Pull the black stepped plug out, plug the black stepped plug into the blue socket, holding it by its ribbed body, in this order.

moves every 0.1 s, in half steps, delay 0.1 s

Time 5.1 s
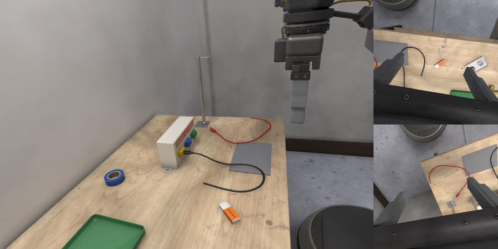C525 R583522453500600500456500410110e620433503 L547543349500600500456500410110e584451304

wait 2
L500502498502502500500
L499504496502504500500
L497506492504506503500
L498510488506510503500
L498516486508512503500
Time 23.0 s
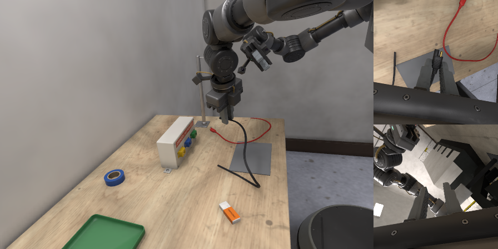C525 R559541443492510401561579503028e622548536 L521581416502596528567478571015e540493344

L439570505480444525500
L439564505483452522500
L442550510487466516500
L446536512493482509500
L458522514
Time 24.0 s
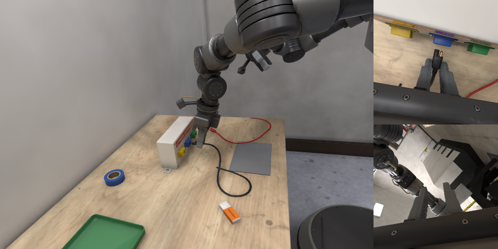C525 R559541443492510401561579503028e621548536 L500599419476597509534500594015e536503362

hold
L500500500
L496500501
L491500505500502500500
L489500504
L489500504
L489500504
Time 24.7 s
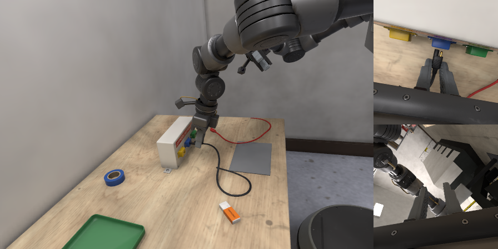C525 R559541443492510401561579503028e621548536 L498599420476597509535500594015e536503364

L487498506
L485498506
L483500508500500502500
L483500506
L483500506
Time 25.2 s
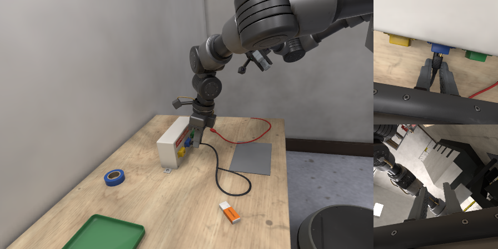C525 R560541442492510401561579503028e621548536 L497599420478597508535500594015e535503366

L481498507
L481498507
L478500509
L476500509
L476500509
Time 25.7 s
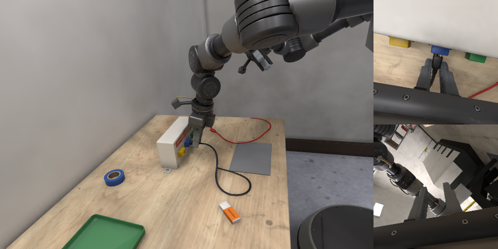C525 R560541442492510401561579503028e621548536 L496599420478597508535500594015e535503367

L479498507
L479498507
L476498509
Le499492508
hold
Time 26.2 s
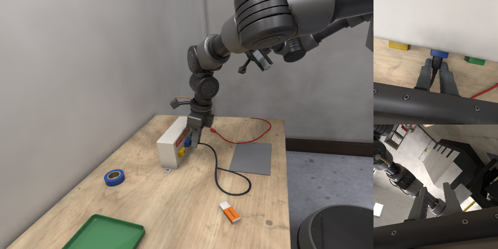C525 R560541442492510401561579503028e621548536 L495599421479597508536500593016e535503368

hold
hold
L485500506
L492500503
L498500502
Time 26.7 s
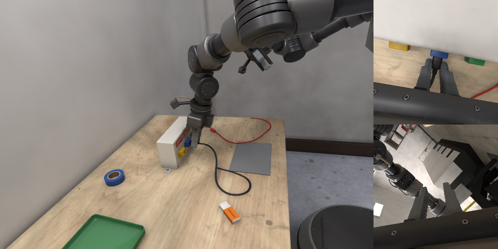C525 R560541443492510401561579503028e621548536 L495599421478597508535500594015e535502367

L502500498
L504500499
hold
R502500500 L504500501
hold
hold
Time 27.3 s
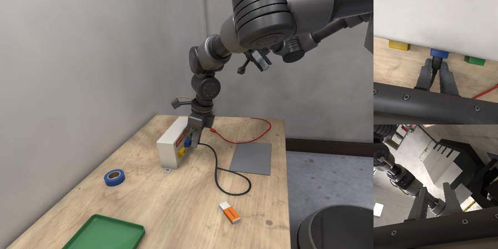C525 R559541443492510401561579503028e621548536 L495599421476597509535500594015e535502366

L502500500
L502500500500500500525
hold
hold
L500500500
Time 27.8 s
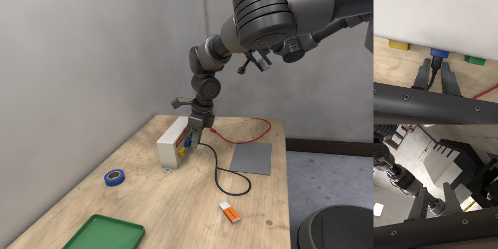C525 R559541443492510401561579503028e621548536 L496599421476597509535500594035e535502366

R500498500 L500498500
L502490498
L505474497
R502500498 L511452496
L517432494
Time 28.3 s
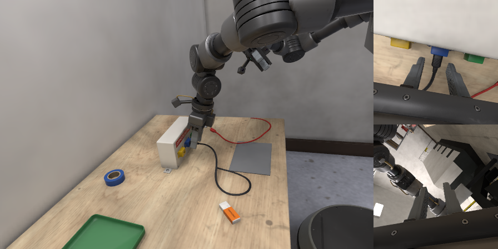C525 R559541443492510401561579503028e621548536 L496596420476597509535500594040e535499364

L519412493
L521404493
L519420493
L515444496
L507474497
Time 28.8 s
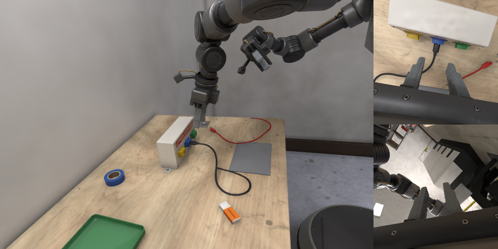C525 R560541443492510401561579503028e621548536 L501575419476597509535500594040e537488358

hold
hold
hold
hold
hold
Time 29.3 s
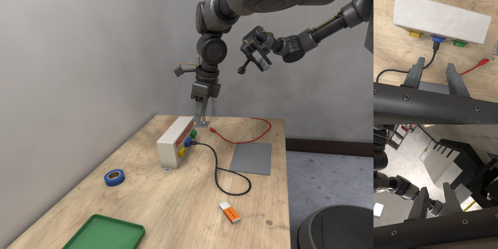C525 R559541443492510401561579503028e621548536 L501573418476597509535500594040e537487358

hold
hold
hold
hold
hold
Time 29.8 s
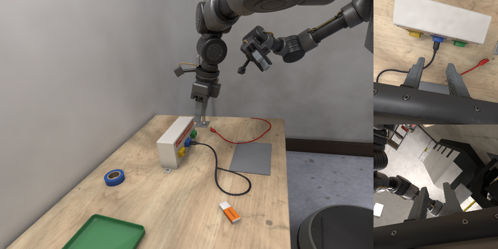C525 R559541443492510401561579503028e621548536 L501573418476597509535500594040e537487358

hold
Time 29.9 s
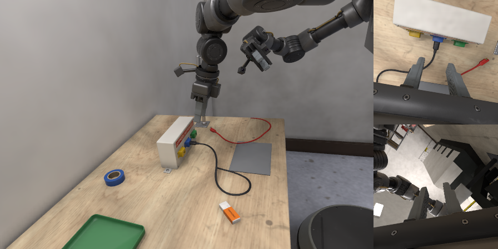C525 R559541443492510401561579503028e621548536 L501573418476597509535500594040e537487358

hold
hold
L500498500
done
